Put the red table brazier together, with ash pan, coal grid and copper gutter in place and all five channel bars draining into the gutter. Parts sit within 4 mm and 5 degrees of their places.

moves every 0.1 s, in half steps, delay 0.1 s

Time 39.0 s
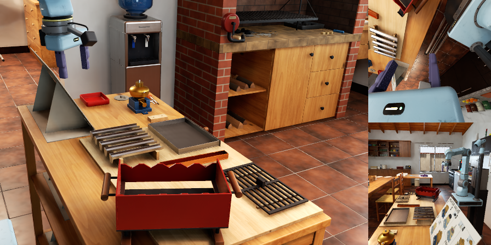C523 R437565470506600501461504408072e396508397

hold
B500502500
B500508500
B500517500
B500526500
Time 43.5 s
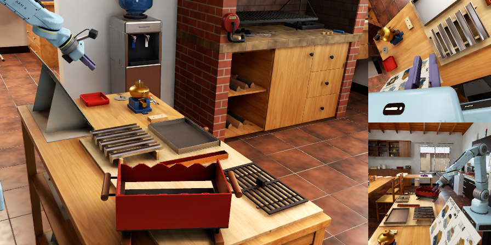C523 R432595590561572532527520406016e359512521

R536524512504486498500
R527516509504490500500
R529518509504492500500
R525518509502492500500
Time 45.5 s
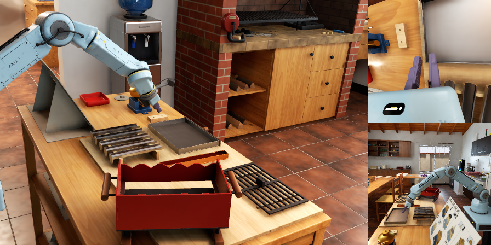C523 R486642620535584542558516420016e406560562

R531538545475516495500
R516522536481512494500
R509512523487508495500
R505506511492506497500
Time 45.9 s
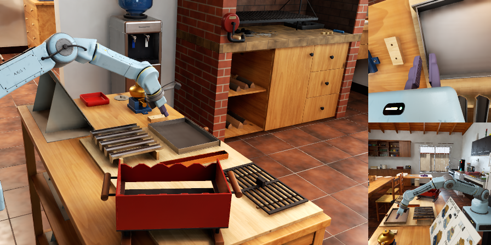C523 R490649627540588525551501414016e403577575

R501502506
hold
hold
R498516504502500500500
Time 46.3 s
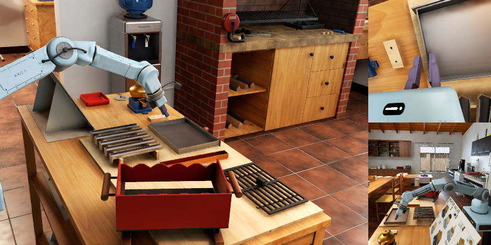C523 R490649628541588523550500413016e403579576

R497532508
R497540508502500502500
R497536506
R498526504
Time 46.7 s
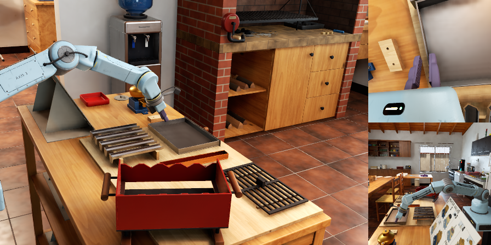C523 R490656629540588525549502413016e404583577

R497518506
R498508504
hold
hold
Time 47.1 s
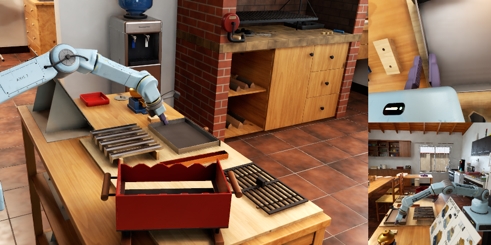C523 R490659630541588524549501413016e404585578

R500502500500500500484
hold
hold
hold
hold
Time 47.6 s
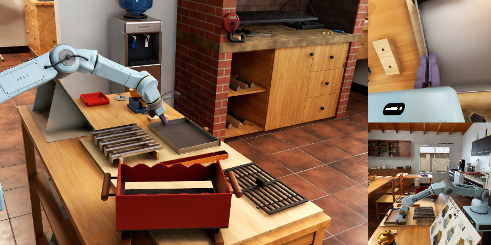C523 R489659630541588524549501413003e404585578

hold
hold
hold
R497500494500494500500e507484487
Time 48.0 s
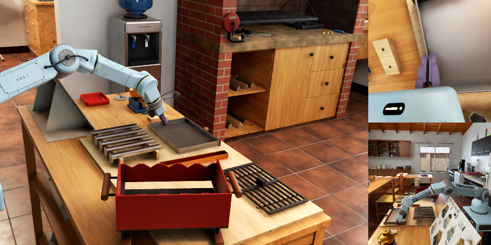C523 R489659630541588524549501413002e404585578

R493500489500484500500e512472481
R490500481500476502500
R487500477500470502500
R487500473500468502500
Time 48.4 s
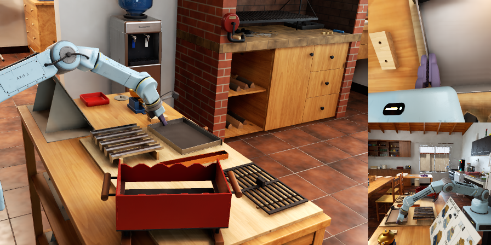C523 R488659627538588529560501420002e407578572

R489500473500468502500
R489500473500468502500
R489500473498468502500
R491500471498468502500
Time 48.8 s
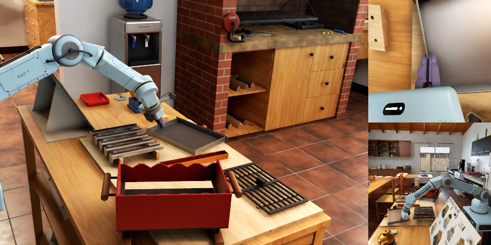C523 R485659621530588538577501437002e412571563

R492500469500468502500
R494500466498466502500
R494500468498466502500e524496463
R494500468500468502500e520496466
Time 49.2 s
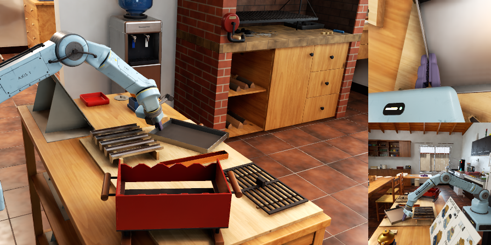C523 R484659614520588544591501458002e418568553

R494500466500468502500e522498463
R498500464498468502500e524502461
R500500466498468502500
R500502466498468500500
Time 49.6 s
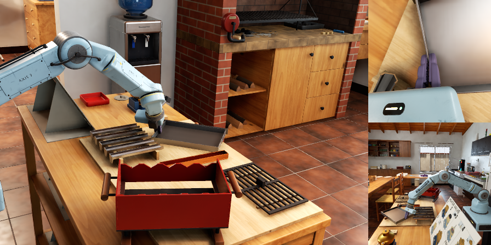C523 R483659607509588547598501480002e423568545

R502502464498468500500
R502502462498470502500
R504502461498468502500
R506502463498468500500
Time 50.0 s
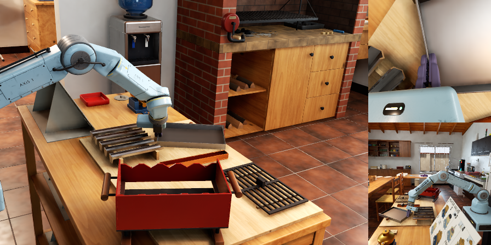C523 R484659599497588548600501504002e428570537

R508502465498468500500
R508502465498468502500
R508502465498470500500
R511502469498472500500
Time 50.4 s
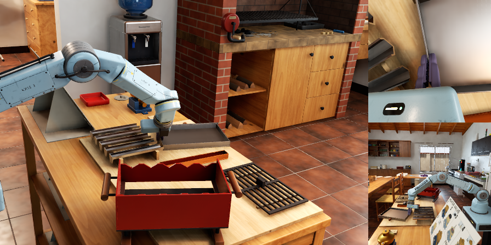C523 R486659591486588546596501528002e431574532

R509502473498474500500e510524501
R508502479498480500500
R505502487496486500500
hold
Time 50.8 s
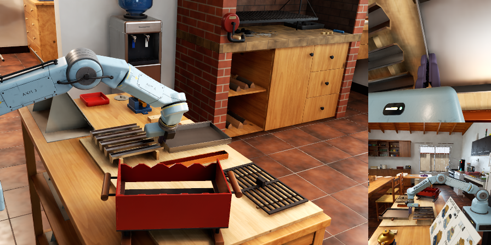C523 R488659586479588543590500544002e433578531

hold
R498502498
hold
R498502498498498500510
R498502498498498500507
hold
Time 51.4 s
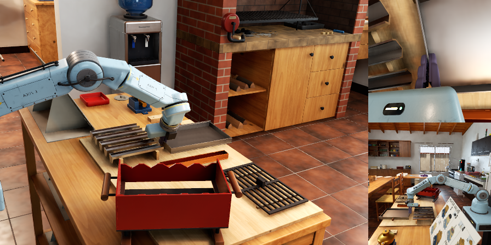C523 R488659585478588543589500545009e433579531

hold
R500500500
R504488500500500500500
R506474501502502500500
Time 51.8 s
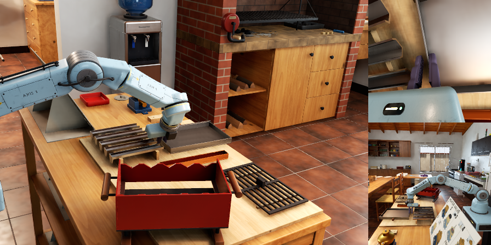C523 R488658585478588542589501545013e433579531

R506468501502504500500
R504470504500506500500
R507474511500514500500
R510478519502524500500
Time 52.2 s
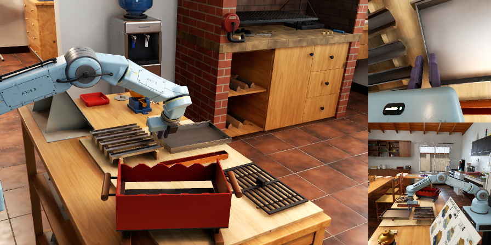C523 R490651587481588544592500540013e432575531

R513480525502532502500
R513480529502536502535
R515482530502538500500
R517484528502538500500
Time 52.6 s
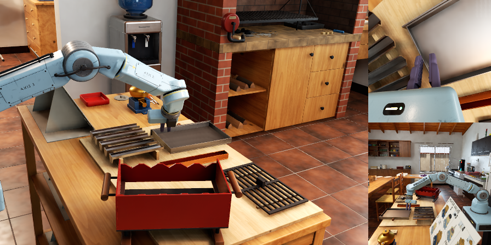C523 R493647593492587549599501514023e429571535

R517488526502538500500
R515490527502538500500
R515490528502538500500
R517492528502538498500
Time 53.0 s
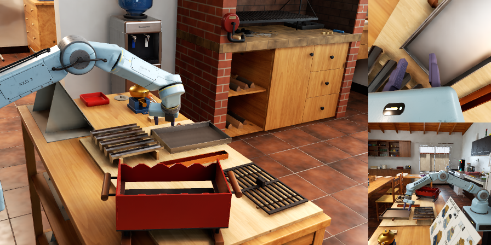C523 R496645599506586550599501485048e426569540

R517496526502538498500
R515498525502536500500
R517498526502538500500
R517500526502538498500e484504534
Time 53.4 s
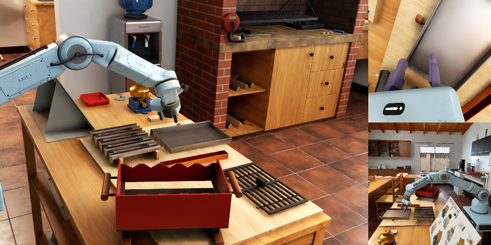C523 R500644604521586547590502457048e422568547

R515502527502538498500e484508536
R515504525500538498500
R515504527500536498500
R515504527502536498500
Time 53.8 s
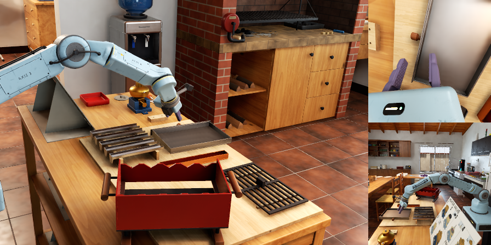C523 R503645610534585540574501433048e418571556

R515508525502538498500
R515508525502538498500
R515510523502534498500
R512508519500528498500
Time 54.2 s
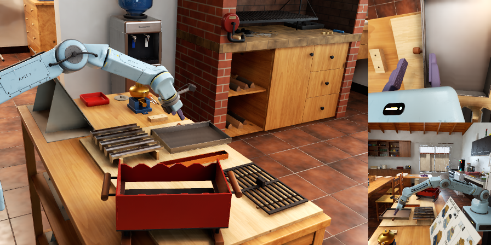C523 R507647615545584530553502415048e414579566

R508506515500522498500
R503504510500514498500
hold
hold
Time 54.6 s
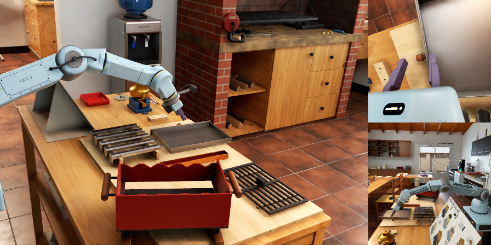C523 R508648618549584524543501410048e412584569

hold
R498520502
R496540504
R496546504
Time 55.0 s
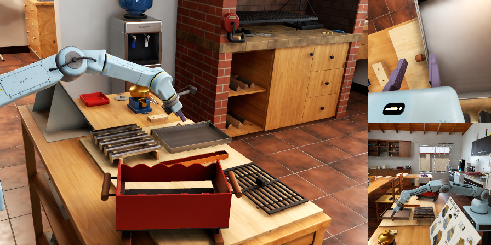C523 R507652618549584524543501410048e412586570

R496540504500500498500
R497530506
R497522506
R498510504
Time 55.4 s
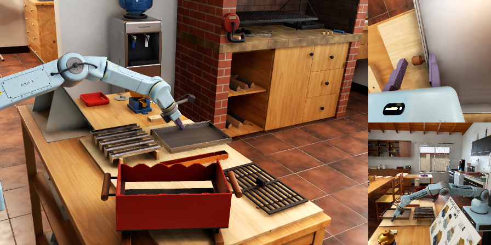C523 R507659619550583524543501410048e412590571

hold
hold
R500502502500500500460
R500500502500500500460
R500500502500500500460
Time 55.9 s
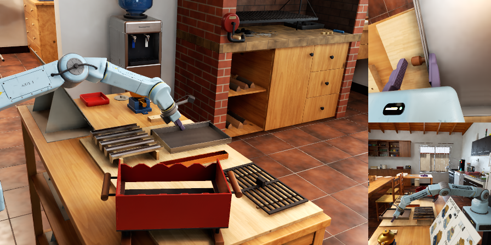C523 R507659619550583524543500410041e412591572

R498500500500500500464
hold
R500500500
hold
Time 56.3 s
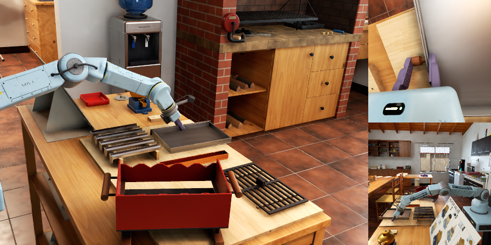C523 R507659619550583524543500410033e412591572

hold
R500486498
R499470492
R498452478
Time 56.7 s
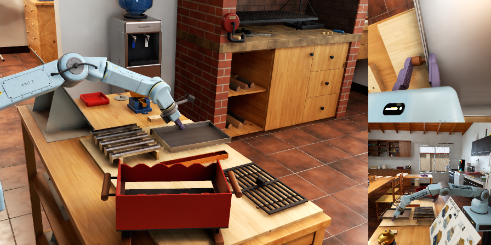C523 R506657619549584525543501410033e412588571

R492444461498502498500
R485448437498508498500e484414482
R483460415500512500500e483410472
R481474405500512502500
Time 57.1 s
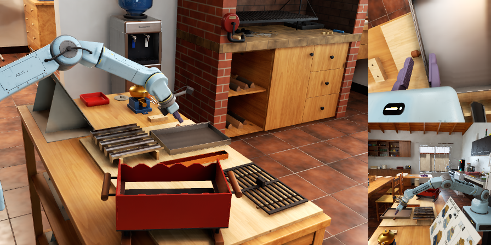C523 R504646606551583522539500408025e408571567

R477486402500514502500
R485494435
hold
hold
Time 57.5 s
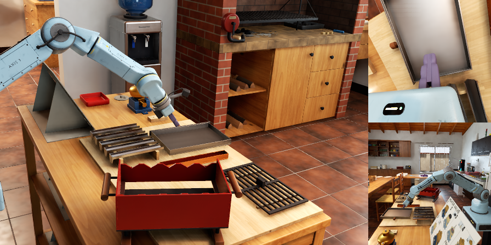C523 R501644592552583519533501406000e406561562

hold
R500498502500500500540
R504494518500498502540
R508488537498494502540
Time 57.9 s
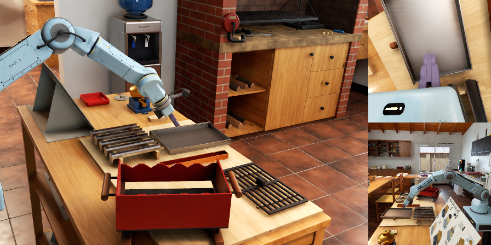C523 R501643594551584519534501406006e406562563

R515496561498490504540
R519510578496488504529
R518524574496490504500
R513528561498492504500
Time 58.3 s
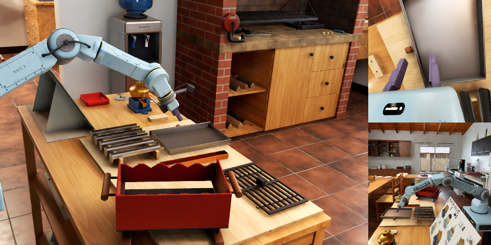C523 R505645609547586521541500409048e410574568

R510522539500494502500
R507516523500496500500
R503508512
hold
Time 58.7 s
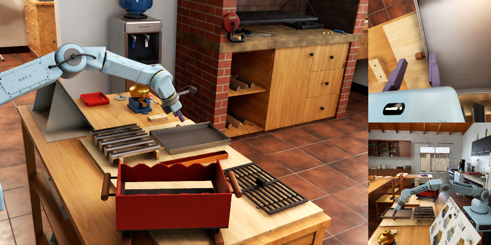C523 R506649615545586522544500410048e412583569

hold
hold
R500516500
R498536502
R498544502500498502500
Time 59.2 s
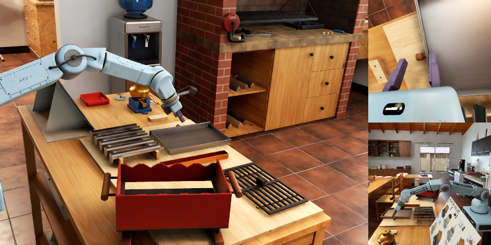C523 R506651615545586522543500410048e413585569

R498538504
R498528504500500500500
R497518506
hold
